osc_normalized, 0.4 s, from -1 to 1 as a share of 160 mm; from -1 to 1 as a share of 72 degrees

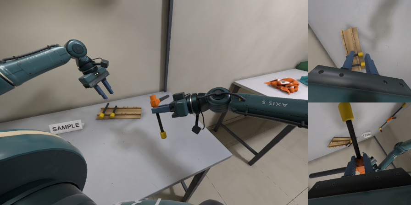R 401 173 183, -14 91 -39, -93 1 36, 22. L 408 438 177, 18 -28 -94, -98 -4 -17, 32. Base. Camera 108 39 448, 73 36 -58, 44 -90 0

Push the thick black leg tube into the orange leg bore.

[-0.069, 0.054, 0.008, -0.039, 0.262, -0.077, 1.00, 0.029, 0.333, -0.205, 0.148, -0.047, -0.391, 0.41, 0.000, 0.000, 0.000]
